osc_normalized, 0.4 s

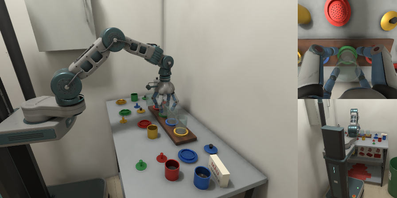R 673 71 76, 0 0 -100, 59 81 0, 72, tips 0 -45 157, 46 0 157, 0 46 158, -45 0 157. Camera 453 -749 486, 14 91 -39, 99 -17 -3

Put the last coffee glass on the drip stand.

[-0.034, 0.119, 0.344, 0.000, 0.000, 0.000, 0.10, 0.000, 0.000, 0.000, 0.000, 0.000, 0.000, 0.000, 0.000, 0.000, 0.000, 0.000, 0.000]
